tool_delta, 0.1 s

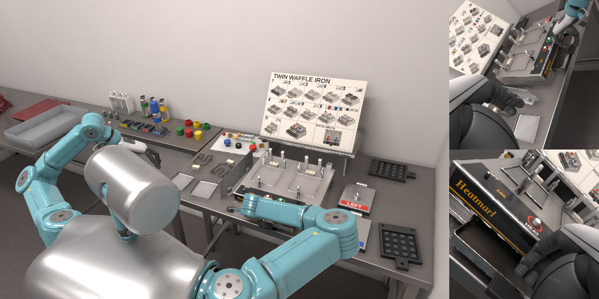R 75 852 833, 5 99 10, 49 -11 87, 31, tips 15 23 124, 21 69 125, 4 69 125. L -342 622 880, 0 100 0, -91 0 -40, 96, tips 15 12 123, 21 -106 124, 4 -106 125. Base. Camera 909, -5 54 84, 100 9 0

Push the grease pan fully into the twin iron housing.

R500470497491500500499t500500500i500501500m500501500 L500500500 B500500500
